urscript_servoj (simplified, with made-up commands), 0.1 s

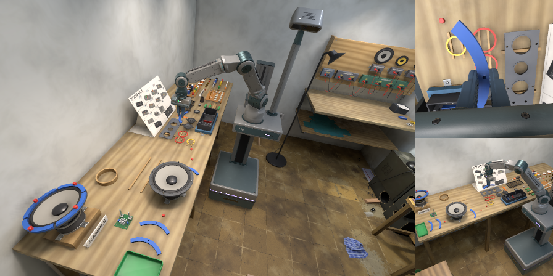R joints 30 37 -37 85 24 65 -71, 386 -460 204, 0 0 -100, -1 -100 0, 14. Torso joints 506. Base. Camera 1369 -128 848, -78 -12 -62, -23 97 10
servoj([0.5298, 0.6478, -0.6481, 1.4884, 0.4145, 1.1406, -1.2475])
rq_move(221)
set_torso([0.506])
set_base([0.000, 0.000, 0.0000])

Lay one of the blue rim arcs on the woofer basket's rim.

servoj([0.5294, 0.6491, -0.6482, 1.4869, 0.4142, 1.1414, -1.2464])
rq_move(255)
set_base([0.054, 0.000, 0.0009])
